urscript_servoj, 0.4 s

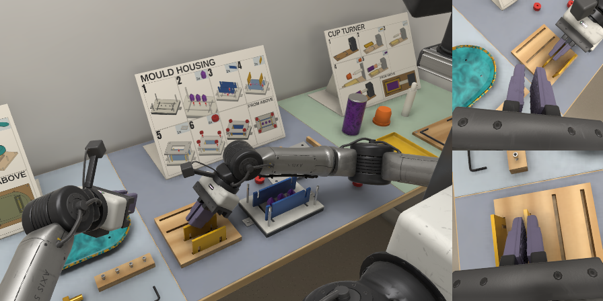R joints 64 1 -72 85 -108 60 -15, 483 217 64, 0 71 -71, 100 0 0, 5. L joints 62 86 -59 116 -64 44 -33, 478 361 194, 50 -65 -57, -79 -62 0, 12. Torso joints 226. Base. Camera -74 454 693, 70 -40 -59, -50 -86 -1
servoj([1.1103, 0.0136, -1.2514, 1.4814, -1.8778, 1.0477, -0.2696]) # right
rq_move(243) # right
servoj([1.0869, 1.5043, -1.0325, 2.0307, -1.1092, 0.7684, -0.5775]) # left
rq_move(223) # left
set_torso([0.226])
set_base([0.000, 0.000, 0.0000])

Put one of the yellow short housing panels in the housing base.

servoj([1.1435, 0.0132, -1.2339, 1.4954, -1.8587, 1.0749, -0.2493]) # right
rq_move(255) # right
servoj([1.0865, 1.4620, -1.0316, 2.0415, -1.1270, 0.8118, -0.5984]) # left
